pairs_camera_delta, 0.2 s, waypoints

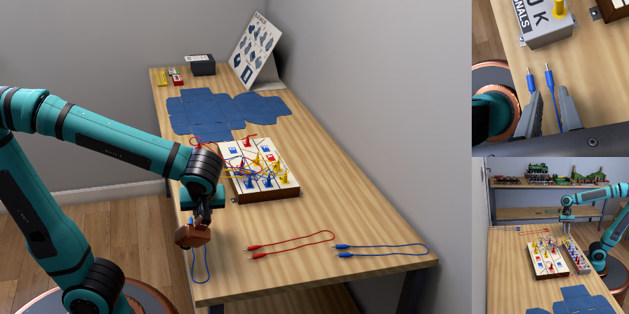R -89 153 1215, -6 54 84, 99 -6 10, 22. Camera 1604, 1 -86 -51

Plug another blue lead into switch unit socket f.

position x=-3 y=+18 z=+30 rotation rx=+0.0 ry=+0.1 rz=+0.0
